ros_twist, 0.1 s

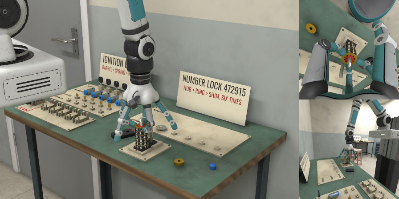R 456 17 70, 0 0 -100, 23 97 0, 34, tips 0 -25 132, 89 -29 145, 15 21 132, -14 20 132, -94 -31 143. Base. Camera -225 -894 593, 58 74 -35, 78 -62 -1

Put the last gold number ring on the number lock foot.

twist: {linear: {x: 0.000, y: 0.000, z: 0.000}, angular: {x: 0.00, y: 0.00, z: 0.00}}
gripper: {position: 0.034}
thumb: {thumb_x: 0.000, thumb_y: -0.021, thumb_z: 0.000}
index: {index_x: 0.000, index_y: 0.000, index_z: 0.000}
middle: {middle_x: 0.000, middle_y: 0.020, middle_z: 0.000}
ring: {ring_x: 0.000, ring_y: 0.020, ring_z: 0.000}
little: {little_x: 0.000, little_y: 0.000, little_z: 0.000}
cmd_vel: {linear: {x: 0.000, y: 0.000}, angular: {z: 0.00}}
